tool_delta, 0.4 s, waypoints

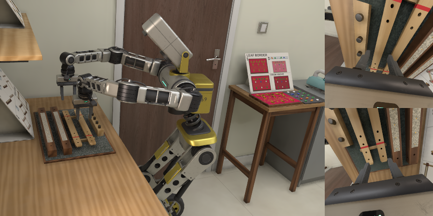R -437 677 1627, 0 100 -2, -92 0 -40, 50. L -327 720 1499, -8 98 19, -91 1 -41, 50. Base. Camera 798, 4 39 92, 100 -9 0

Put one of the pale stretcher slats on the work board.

R500500499 L510502547500500500500 B500500500
